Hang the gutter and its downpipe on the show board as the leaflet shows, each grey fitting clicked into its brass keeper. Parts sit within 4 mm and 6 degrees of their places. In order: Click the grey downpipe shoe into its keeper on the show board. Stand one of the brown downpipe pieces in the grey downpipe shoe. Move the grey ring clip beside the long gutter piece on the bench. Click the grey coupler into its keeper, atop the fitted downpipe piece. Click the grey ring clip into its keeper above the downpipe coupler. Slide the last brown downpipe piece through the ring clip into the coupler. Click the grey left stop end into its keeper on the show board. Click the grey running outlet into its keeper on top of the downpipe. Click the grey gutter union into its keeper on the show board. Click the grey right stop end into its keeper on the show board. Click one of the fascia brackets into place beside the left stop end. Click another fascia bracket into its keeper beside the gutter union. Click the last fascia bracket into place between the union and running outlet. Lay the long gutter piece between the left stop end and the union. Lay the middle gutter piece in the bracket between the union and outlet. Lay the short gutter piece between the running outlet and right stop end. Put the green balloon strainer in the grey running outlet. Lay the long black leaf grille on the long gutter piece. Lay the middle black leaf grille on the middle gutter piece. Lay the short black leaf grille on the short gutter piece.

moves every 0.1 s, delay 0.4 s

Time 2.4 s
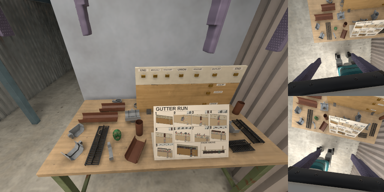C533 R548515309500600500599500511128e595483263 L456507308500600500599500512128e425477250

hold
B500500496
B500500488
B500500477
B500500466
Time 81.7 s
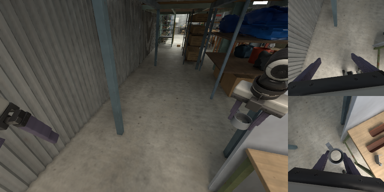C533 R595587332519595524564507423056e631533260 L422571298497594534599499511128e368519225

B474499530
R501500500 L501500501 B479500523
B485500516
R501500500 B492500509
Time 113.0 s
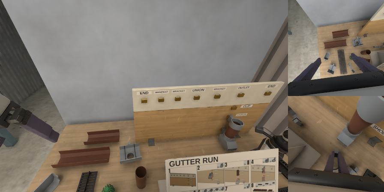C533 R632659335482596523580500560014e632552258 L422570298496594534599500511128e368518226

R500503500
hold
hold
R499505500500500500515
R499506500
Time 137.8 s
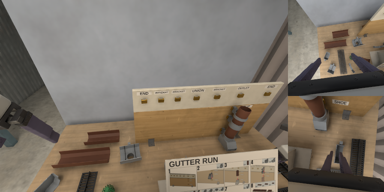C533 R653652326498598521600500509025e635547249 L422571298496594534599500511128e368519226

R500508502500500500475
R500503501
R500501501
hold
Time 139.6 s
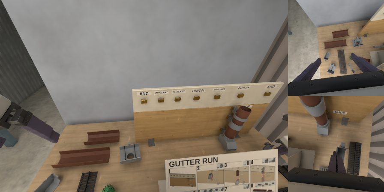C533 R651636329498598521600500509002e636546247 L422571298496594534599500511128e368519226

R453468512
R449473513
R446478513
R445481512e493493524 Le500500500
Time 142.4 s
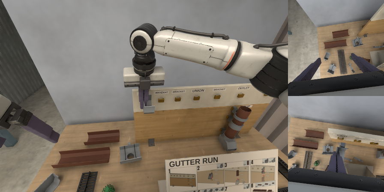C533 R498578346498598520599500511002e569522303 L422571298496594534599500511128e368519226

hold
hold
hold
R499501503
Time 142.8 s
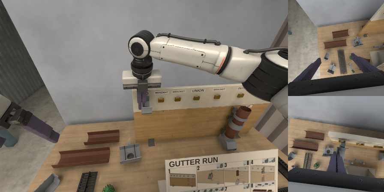C533 R497582348498598520599500511002e566525303 L422571298496594534599500511128e368519226

R499502507501501500500
R499504507
R499505505
R499507503
R500508502
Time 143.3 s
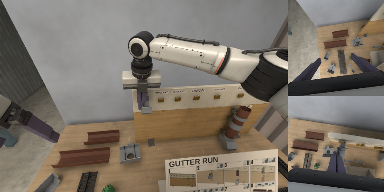C533 R496582350498598520599500511002e566525304 L422571298496594534599500511128e368519226

R500509502
R501510501
R500509501
R500508501
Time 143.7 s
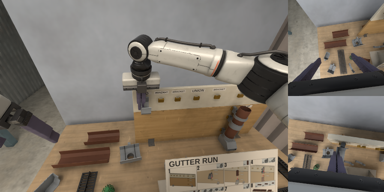C533 R496585351498598521599500510002e564527304 L422571298496594534599500511128e368519226

R500509501
R500511501
R500516501e501504501
R500520501
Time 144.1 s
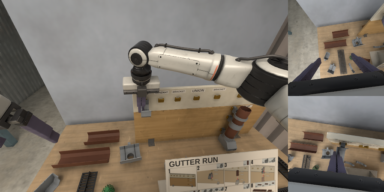C533 R496588351498598521599500510002e565528304 L422571298496594534599500511128e368519226

R500520501
R500520501
hold
hold
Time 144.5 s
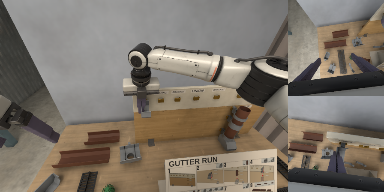C533 R496589352498598522599499510002e565529305 L422571298496594534599500511128e368519227

R499510501499500500519
R499502501
R499500500
hold
hold
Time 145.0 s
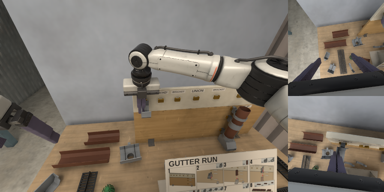C533 R496590352498598522599500510002e565529305 L422571298496594534599500511128e368519227

hold
hold
hold
hold
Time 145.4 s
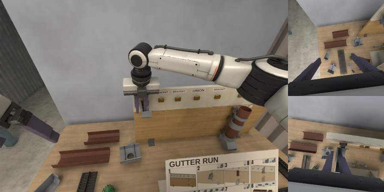C533 R496589351498598521599500510021e565529304 L422571298496594534599500511128e368519226

R501488498
R501475495500500500540
R501465491500499500540
R501463487500499500540e503478494
R501473480500500500540e506484495
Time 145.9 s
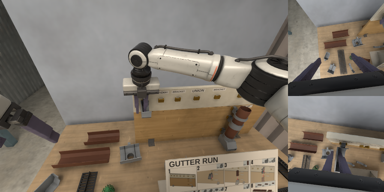C533 R496589351498598521599500510021e565529304 L422571298496594534599500511128e368519226

R500488471500500500540e509492497
R499507463500499500540e513499498
R498522459500499500540
R495536463499498500535
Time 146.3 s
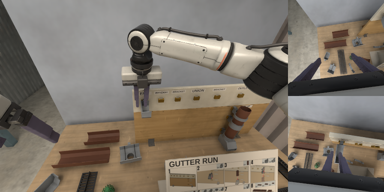C533 R497576347498598521599500511032e566522303 L422571298496594534599500511128e368519226

R491545472499497500500
R488551486499497500500
R486553499499497500500e489523506
R485553509499497500500
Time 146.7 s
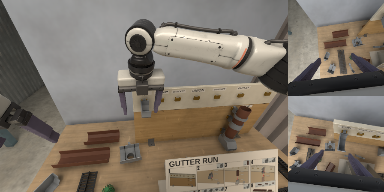C533 R496575334497598522599500512103e571520302 L422571298496594534599500511128e368519226

R484552514500497500500
R484552516500497500500
R485551516500497501500
R488547514e485525500
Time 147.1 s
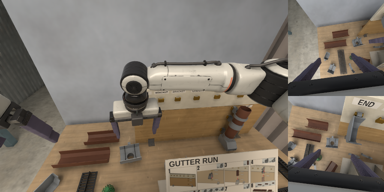C533 R492598325497598521599500516128e569530304 L422570298496594534599500511128e368519226

R491541512501499501500e486520499
R494533510501499500500
R497527507
R498518505
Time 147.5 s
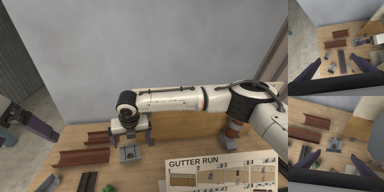C533 R485621331496598520598500521128e561543306 L422570298496594534599500511128e368519226

R500510503
R500504501
hold
R500500500
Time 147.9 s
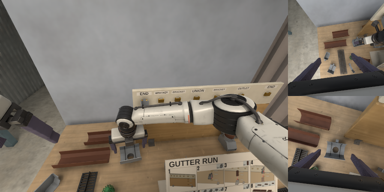C533 R482638335496598520598500522128e555552305 L422571298496594534599500511128e368519226

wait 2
R499512503
R498525505500499500500
R498531506
R498532507
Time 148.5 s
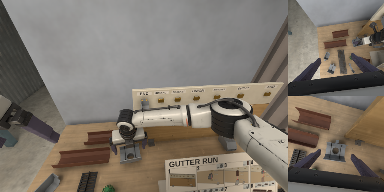C533 R482640336495598520598500522128e555554305 L422571298496594534599500511128e368519226

R499531506e490516495
R499527505e491513495
R499518504e493510496
R499510503500500500460e496506497
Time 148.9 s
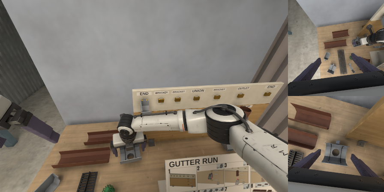C533 R481649338495598520597500523128e552559303 L422571298496594534599500511128e368519226

R500505502500500500460e498503499
R499503500500500500460
hold
R500500500500500500460
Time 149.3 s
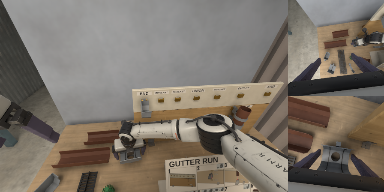C533 R480660340495598520597500523128e548565301 L422571298496594534599500511128e368519226

R500500500500500501490
R500500500500500501490
R500500500500500500490
hold
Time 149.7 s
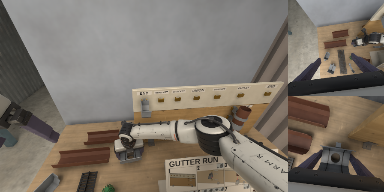C533 R480662341496598520597500523109e547566301 L422570298496594534599500511128e368519226

hold
hold
hold
R500487500
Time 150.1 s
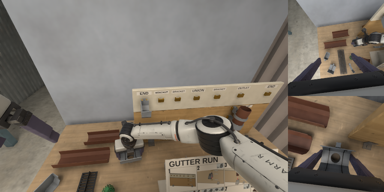C533 R480662341495598520597500523109e548566301 L422570298496594534599500511128e368519226

R501473499
R508463495
R518460488500501500500e528473509
R530466481e538473507
R541474475
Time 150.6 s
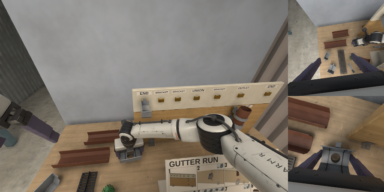C533 R480658341495598520597501523109e548565301 L422571298496594534599500511128e368519226

R547478475499501499500
R550479478499502499500
R551478483
R553477488e552482484
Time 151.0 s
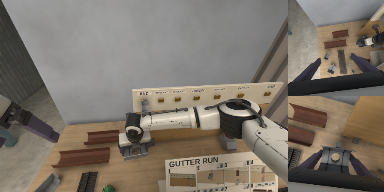C533 R490643334495598521598501522109e561554305 L422571298496594534599500511128e368519226

R554476494499501499500e550481480
R554476500499502499500e548483476 Le500500500
R553476506e546485472
R553477510e541489470
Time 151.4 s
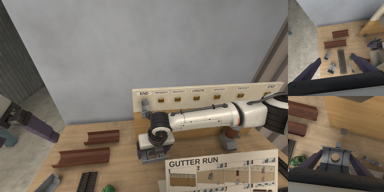C533 R509634327495598521598500520109e584547302 L422571298496594534599500511128e368519226

R552476513500502500500e536491469
R551476515e530492470
R551476517
R551476516500501499500
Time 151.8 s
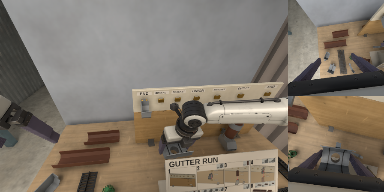C533 R535623327496598521598500519109e606540291 L422571298496594534599500511128e368519226

R550476516500502499500
R550476516500502499500
R551476517
R551476517500501499500
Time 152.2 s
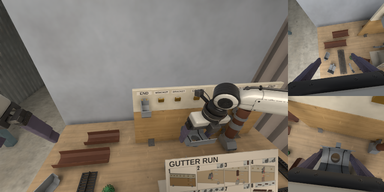C533 R555613333495598521598501517109e620537278 L422570298496594534599500511128e368519226

R550476516500502499500e506494488
R550476516
R550476516
R550476516501501500500
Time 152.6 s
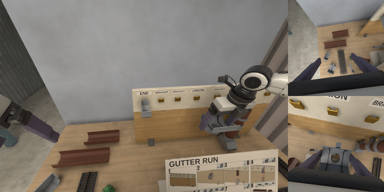C533 R580601341496598520599501515109e627536268 L422570298496594534599500511128e368519226

R550477516501502499500
R548478516500502499500
R542483517
R534490518
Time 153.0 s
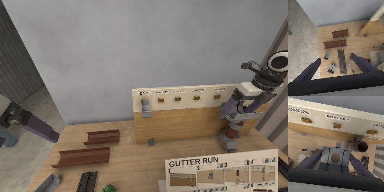C533 R603590348496598520599501514109e629534264 L422570298496594534599500511128e368519226

R522501519501501498500e490495514
R511510519e490498514
R504511514e492500512
R501508508
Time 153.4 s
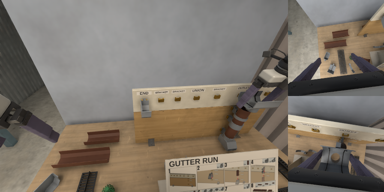C533 R621582355496598520599501512109e627532268 L422570298496594534599500511128e368519226

R499503504
R500501501
R500500501
hold
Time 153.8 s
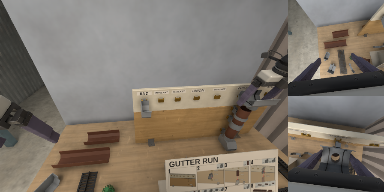C533 R627586362498598521599500511109e623532274 L422571298496594534599500511128e368519226

R499500500
hold
hold
hold
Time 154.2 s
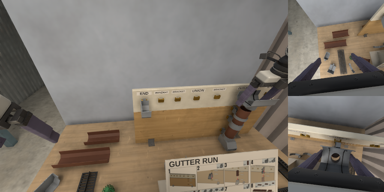C533 R627586363498598521599500511109e622532275 L422571298496594534599500511128e368519226

R499502505
R498504509499499501500
R497505509
R498505506
R500506502
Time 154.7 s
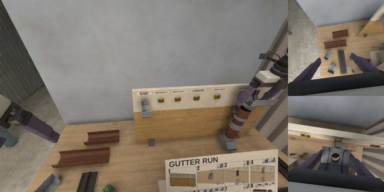C533 R627587363498598521599500511109e622532275 L422571298496594534599500511128e368519226

R500507501
R500509500
R500509500
R500508500
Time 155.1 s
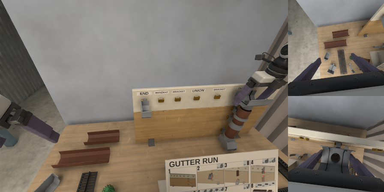C533 R626589366497598520599501512109e619532279 L422571298496594534599500511128e368519226

R500507500
R500508500
R500511500
R500516500
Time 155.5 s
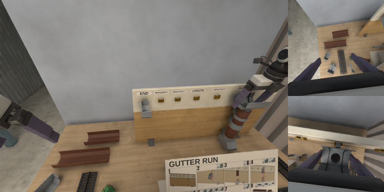C533 R626593366497598520599501512109e619534278 L422571298496594534599500511128e368519226

R500520499
R500520499
hold
R500520499498500500500
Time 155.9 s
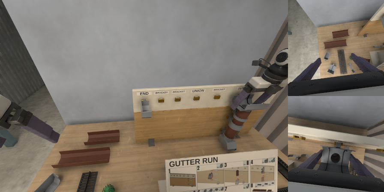C533 R627594367498598521599500512109e620535279 L422571298496594534599500511128e368519227

hold
hold
R500510499497500500519
R500502499
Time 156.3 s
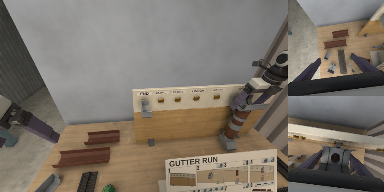C533 R627595367497597522599500512109e621536279 L422571298496594534599500511128e369519227

R499500499
hold
R500500499
hold
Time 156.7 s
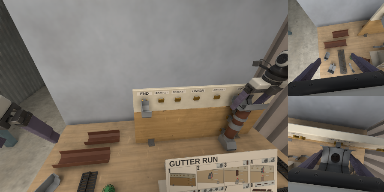C533 R627595367497598522599500512109e621536278 L422571298496594534599500511128e369519227

hold
hold
hold
R500487498
